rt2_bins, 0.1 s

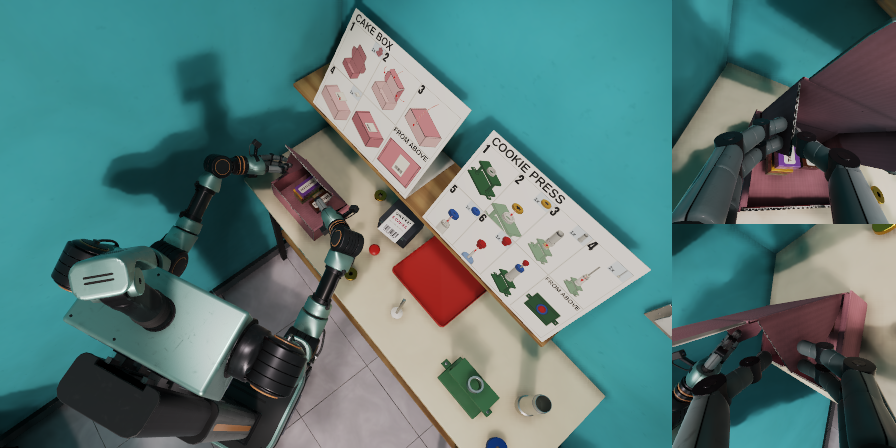R 581 -88 993, 56 59 -58, -11 -65 -76, 27, tips 0 -22 145, 12 22 146, -12 22 146. L 671 95 983, 66 -59 -47, -43 -81 41, 0, tips 0 10 146, 12 -5 145, -12 -8 145. Base. Camera 13 -380 2238, 39 17 -91, 43 -90 2

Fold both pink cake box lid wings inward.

0 124 130 123 126 114 132 194 128 128 128 128 128 128 128 128 128 125 130 123 122 117 128 255 128 128 128 128 128 128 128 127 129 128 128 128
